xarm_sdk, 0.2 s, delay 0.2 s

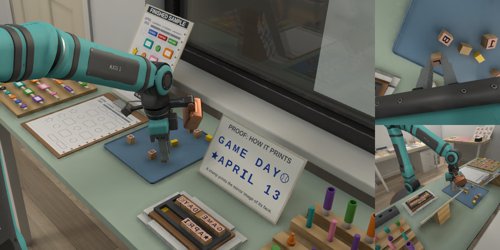R 573 -38 780, 7 -12 -99, 85 52 0, 19. Camera -314 -647 1536, 72 44 -53, 53 -85 2
arm.set_servo_cartesian([572.5, -37.7, 780.3, -179.9, 8.0, 121.5])
arm.set_gripper_position(145)

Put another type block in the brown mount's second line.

arm.set_servo_cartesian([559.7, -48.9, 816.6, -179.8, 7.9, 130.1])
arm.set_gripper_position(0)
